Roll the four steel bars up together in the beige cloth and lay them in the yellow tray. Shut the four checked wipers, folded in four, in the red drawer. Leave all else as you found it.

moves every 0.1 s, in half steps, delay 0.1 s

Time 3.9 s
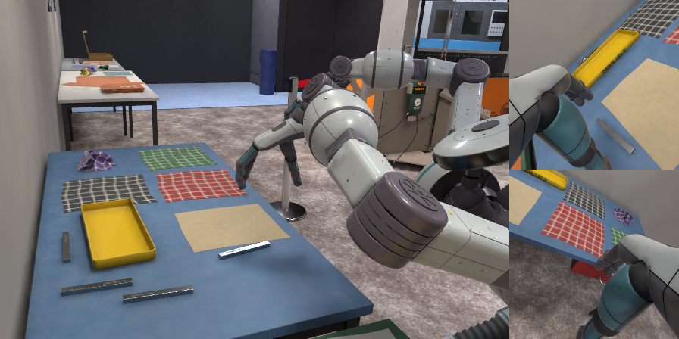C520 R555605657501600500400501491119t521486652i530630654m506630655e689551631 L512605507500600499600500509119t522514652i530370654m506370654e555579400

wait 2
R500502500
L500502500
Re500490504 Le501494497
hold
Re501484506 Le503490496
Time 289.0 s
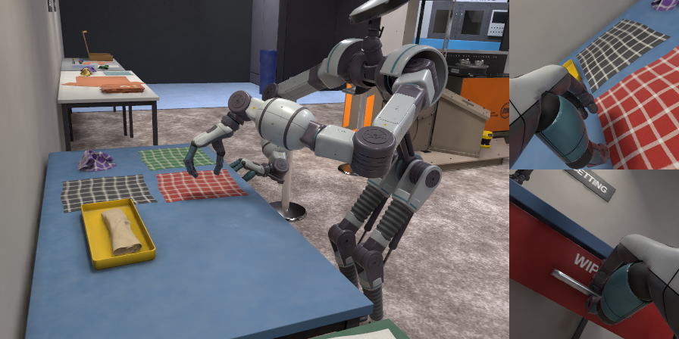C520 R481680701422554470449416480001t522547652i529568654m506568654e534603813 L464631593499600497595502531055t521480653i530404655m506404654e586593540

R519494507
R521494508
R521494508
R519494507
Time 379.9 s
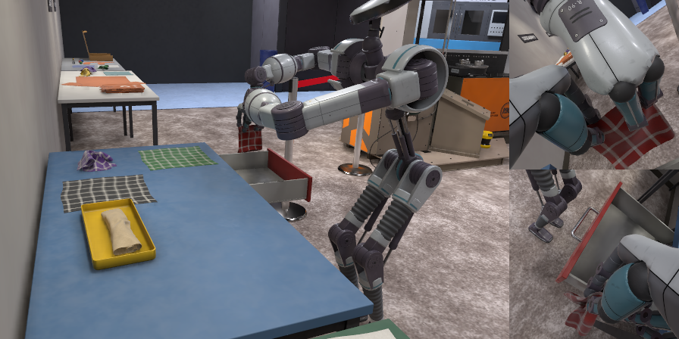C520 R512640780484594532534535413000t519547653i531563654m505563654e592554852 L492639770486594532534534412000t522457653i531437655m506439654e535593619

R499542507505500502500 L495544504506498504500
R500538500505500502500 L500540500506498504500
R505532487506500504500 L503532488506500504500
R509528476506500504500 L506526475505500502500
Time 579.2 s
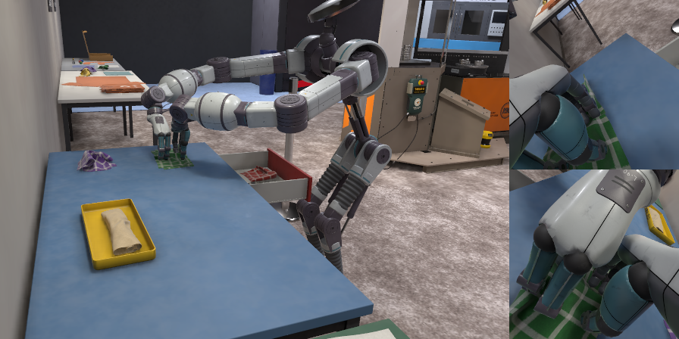C520 R409650694498600499536499407038t521525653i530585654m506582655e460571806 L427649700498600500536500407035t521473653i530417655m506417655e536586630

Rt500505500i500496500m500495500 Lt501494500i500506500m500505500
Ri500496500m500495500 Li500506500m500505500
Rt500505500i500496500m500494500 Lt500494500i500506500m500505500
Rt500505500i500496500m500494500 Lt500494500i500506500m500506500
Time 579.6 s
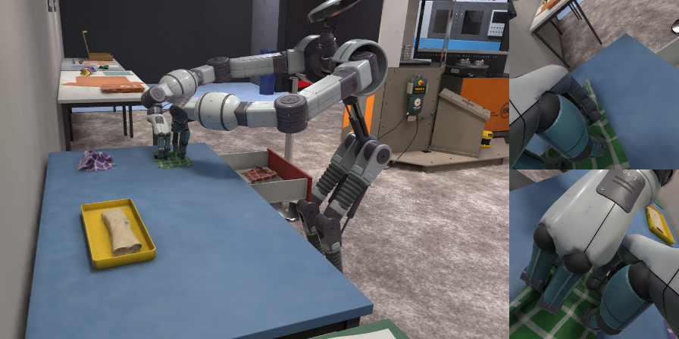C520 R409650694498600499536499407029t521529653i530580654m506576655e460571806 L427649700498600500536500407024t521468654i529423655m506424655e536586630

Rt500505500i500496500m500494499 Lt500494500i500506500m500506500
Rt500505500i500496500m500494499 Lt501493500i500507500m500506500
Rt500505500i500496500m500495500 Lt501493500i500507500m500506500
Rt501506500i500496500m500496500 Lt501493499i500507499m500506499
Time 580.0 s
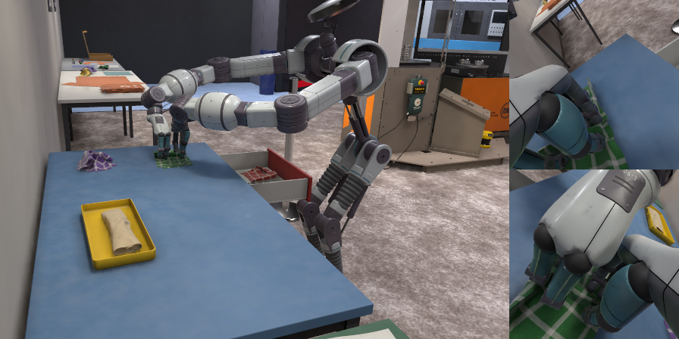C520 R409650694498600499536499407017t521534653i529575654m506568654e460571806 L427649700498600500536501407009t521461654i529431656m506432655e536586630

Rt501506500i500495500m500495500 Lt500492499i500508499m500506499
Rt500506500i500495500m500495500 Lt500492499i500502499m500506499
Rt500506500i500495500m500495500 Lt501498499m500505500
Rt500507500i500494500m500496500 Lt502491498i500508498m500502499
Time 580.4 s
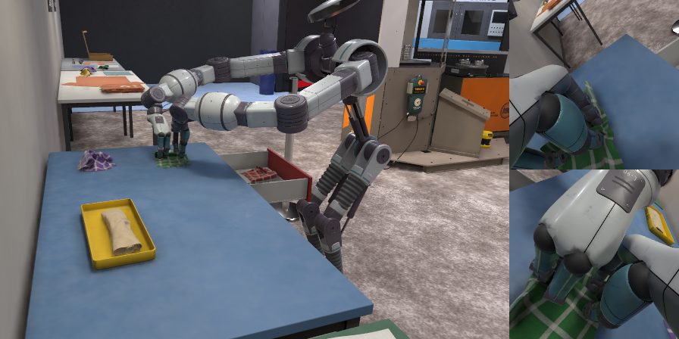C520 R409650694498600498536499407008t521538654i530571655m506563655e460571806 L427649700498600500536501407003t520458654i529432655m505437655e536587630

Rt500507500i500494500 Lt503480494i500517495m501505497
Rt500508500i500493500 Lt504469489i499523491m501508495
Rt500508499i500493499 Lt505467487i498524489m501510495
Rt501514496i500490496m500496498 Lt505467487
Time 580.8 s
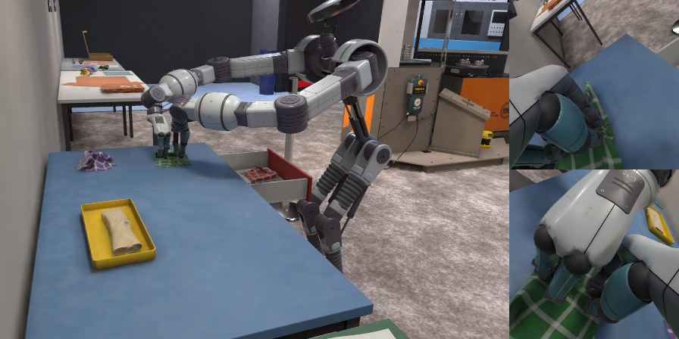C520 R409650694498600498536499407000t522544654i530565656m506561655e460571806 L427649700498600500536501407000t520456653i532438655m506437654e536587630

Rt502526491i499482493m501492496
Rt504535485i499476489m501489494
hold
hold
hold
